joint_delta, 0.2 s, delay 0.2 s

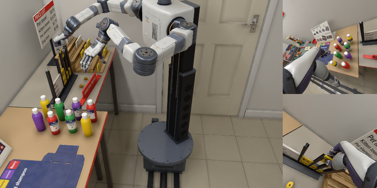R joints 60 75 -67 106 43 -71 74, 557 -459 1033, 5 -2 -100, 81 -59 5, 2, tips 15 37 124, 23 55 126, 6 55 126, -9 40 60, -20 38 54. L joints 90 24 -81 116 56 -98 87, 502 13 1148, 0 0 -100, -100 0 0, 96, tips 15 12 123, 21 -106 124, 4 -106 125, -13 -107 122, -28 -104 102. Torso joints 793. Base. Camera 884 1160 1855, -40 -69 -61, -86 52 -2

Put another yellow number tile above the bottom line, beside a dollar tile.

R478493491489479521515498t503522491i498488495m500489495r500500501l500500500 L500500500500500500500500 B500500500
